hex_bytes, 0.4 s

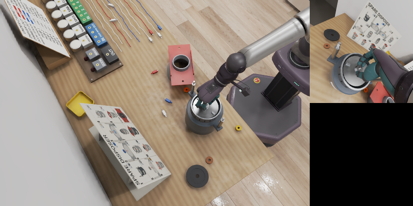R 177 1023 448, 0 100 0, -85 0 -53, 20, tips 15 28 125, 24 62 126, 5 64 125, -10 43 56, -22 42 51. Base. Camera 1207, -4 91 41, 100 5 0

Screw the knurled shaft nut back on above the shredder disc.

74E6F966E7FC7FD7937338007528008058E87F380D8C18008027EC83B7FA7F382D800800800
